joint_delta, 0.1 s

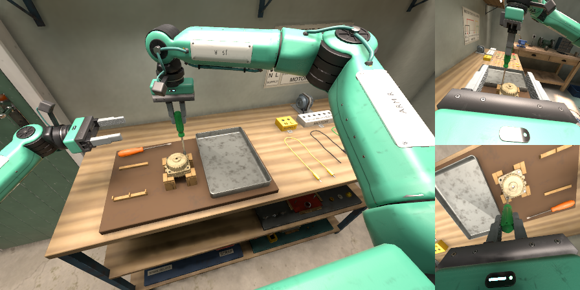R joints 108 18 -97 85 -73 90 -105, 613 -24 264, 0 0 -100, 16 99 0, 21. L joints 52 48 -47 93 148 -58 104, 618 152 259, 0 -100 2, -100 0 0, 75. Torso joints 585. Base. Camera 136 -20 582, 71 -19 -68, -26 -97 0

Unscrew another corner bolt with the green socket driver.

R485503520501485513219479 L499500500500500500499500 T501 B500500500
